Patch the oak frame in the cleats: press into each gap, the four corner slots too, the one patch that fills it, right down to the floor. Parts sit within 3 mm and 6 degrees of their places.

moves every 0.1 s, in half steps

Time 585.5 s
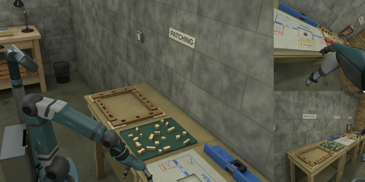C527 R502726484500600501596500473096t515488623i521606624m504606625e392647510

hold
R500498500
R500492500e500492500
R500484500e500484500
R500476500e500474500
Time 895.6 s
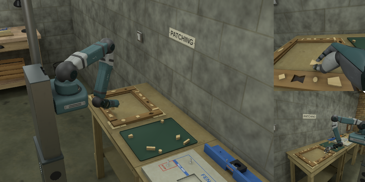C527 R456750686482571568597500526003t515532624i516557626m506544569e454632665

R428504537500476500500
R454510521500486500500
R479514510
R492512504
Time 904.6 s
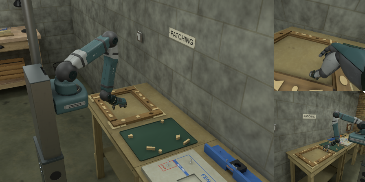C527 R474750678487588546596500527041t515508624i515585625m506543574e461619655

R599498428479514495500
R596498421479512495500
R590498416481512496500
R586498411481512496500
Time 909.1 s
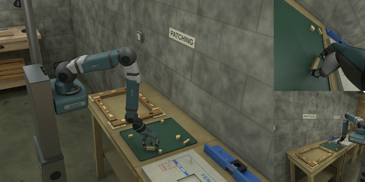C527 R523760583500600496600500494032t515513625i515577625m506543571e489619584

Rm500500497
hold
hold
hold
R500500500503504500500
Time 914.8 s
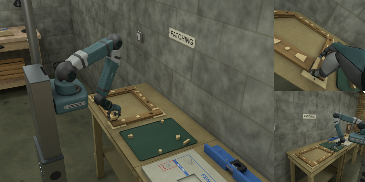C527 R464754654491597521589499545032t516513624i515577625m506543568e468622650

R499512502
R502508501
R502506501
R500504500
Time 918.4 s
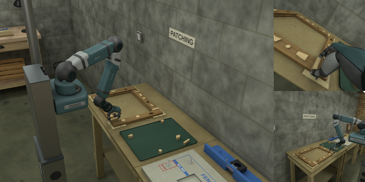C527 R464757654491597521589498545032t515513625i515577626m506543568e469625650

R500486500
R500486500t501504500
R500490500t501505499i500495499
R500496500t500505499i500496499
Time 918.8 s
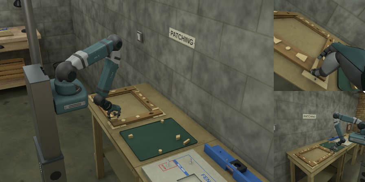C527 R464754654491597521589498545028t515515625i515573625m506543568e468622650

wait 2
Rt500503500i500499500
hold
Rt500504500
Ri500499501
hold
R500500500
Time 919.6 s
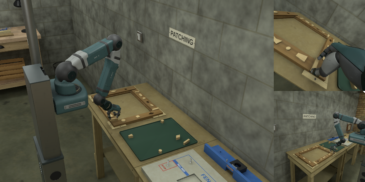C527 R463754654491597521589499545024t515518624i515570625m506543568e468622650

hold
Rt500506499i500497499
hold
Rt500506500
Rt500505500
hold
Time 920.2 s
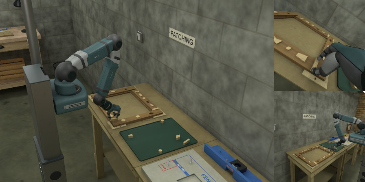C527 R463754654491597521589499545021t515520624i515567624m506543568e468622650

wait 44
Rt500504499
Rt500499500i500505501m500500502
Rt500494500i500512501m500501504
Rt500492500i500514501m500501504
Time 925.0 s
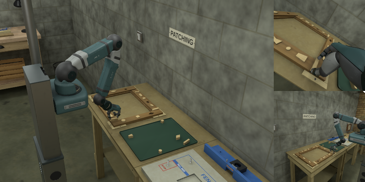C527 R463754654491597521589499545028t515516624i515575625m506544570e468622650

Rt500493500i500510500m500500505
hold
hold
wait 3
R500494500
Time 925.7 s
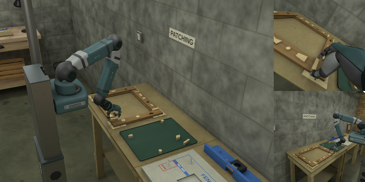C527 R463754654491597521589498545037t515511624i515582625m506543574e468622650

R500482500
R502474497
R505476489499504502500
R506486487498506503500
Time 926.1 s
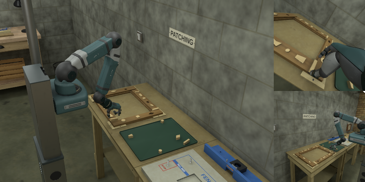C527 R464750654491597521590499544037t515511624i515582625m506543574e468617648

R506494492
hold
hold
hold
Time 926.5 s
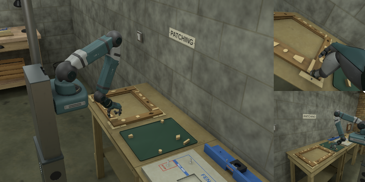C527 R465749653490597520590500543037t515511624i515582625m506543574e468616647

hold
R514500512
R523500523
R528506529500498500500
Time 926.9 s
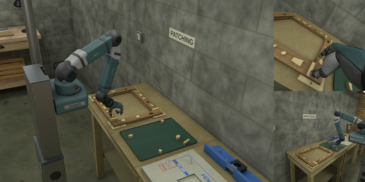C527 R467749655490597520590500543037t515511624i515582625m506543574e468615647

R524514524
R515518513
R507520505
R502516501
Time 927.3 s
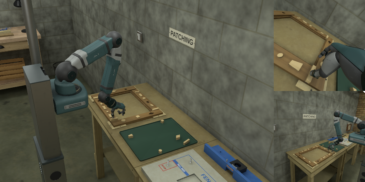C527 R470753658490597520590500543037t515511624i515582625m506543574e468617647

R498514499
R500512500t500501500
R501512498
R503512500
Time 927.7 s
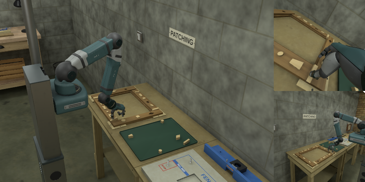C527 R470755658490597520590501543039t515509624i515582625m506543574e469619648

R503512500t500504500
hold
Rt498506500
R503508500t498507500
Rt498508500
Rt497509500
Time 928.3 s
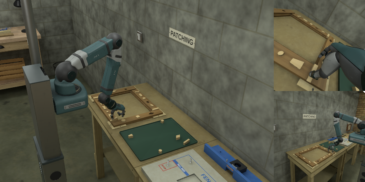C527 R470755658489597519590502543040t516508624i515582625m506543574e469619648

hold
Rt497510500
Rt497510500
R506506499t498511500i500494500
R506494499t499514500i500488500
R504480501t499513500i500488500
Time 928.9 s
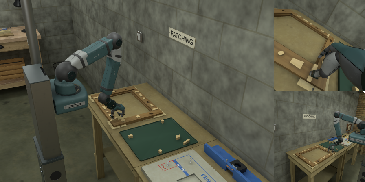C527 R470755658489597519590502543033t516512625i515577625m506543574e469619648

R501476498t500511500i500488500
R495480497t500509500i500489500
R490490493t500509500i500495500
R486496492i500497500
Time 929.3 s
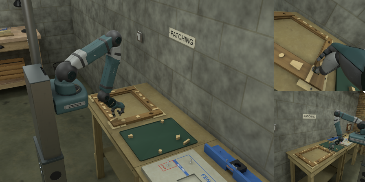C527 R469751658490597520590500543013t515526625i515564626m506543574e468616647

R484498491500498500500t500502499i501494499m500500498
R482500490t500503500i500498500m499500500
R482500490t500502499i500497499m500500499
R483500493t500504499i500498499m500500498
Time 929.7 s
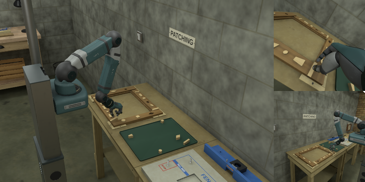C527 R466751656490597520590500544007t515530624i516560625m506543574e467617648

R487500494t500501500i500499500m500500501
R491502496500500500500t500502500i500498500m500500499
Rt500501500m500500498
Rt500501501i500502501m500500501
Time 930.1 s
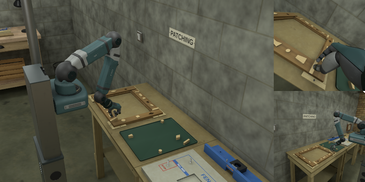C527 R464751655489597520589500545003t515532624i516558625m506543572e467618649

hold
hold
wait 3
R501502498
R500506497501500498500
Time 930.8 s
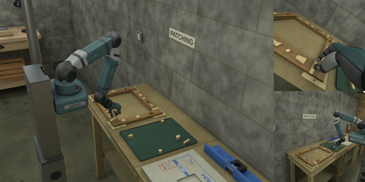C527 R464751655490597520589500545005t515532625i516561626m506543574e467618649

R500510497
R500512500
R500514500
R500512500
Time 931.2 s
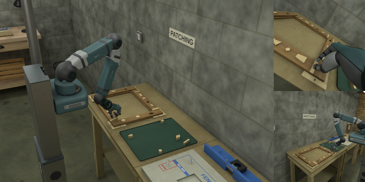C527 R464753655490597521589499545004t515532625i516560626m506543574e468621649

R500514500
R500514500i499501500
R500514500i499501499
R500516500
